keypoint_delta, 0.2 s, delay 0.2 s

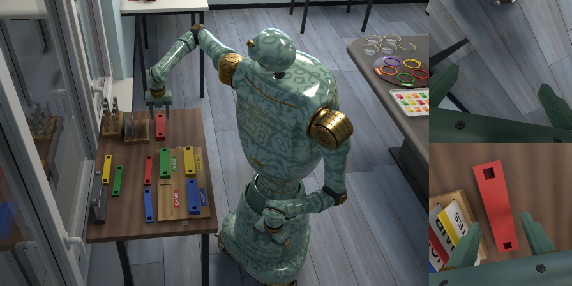R -222 1174 1487, 0 100 -1, 99 0 10, 55. L 226 1343 922, 0 100 0, 78 0 -62, 110. Base. Camera 2029, 1 67 74, 100 -2 0

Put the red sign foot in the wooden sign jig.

R497515512499499502499499502 L500500500
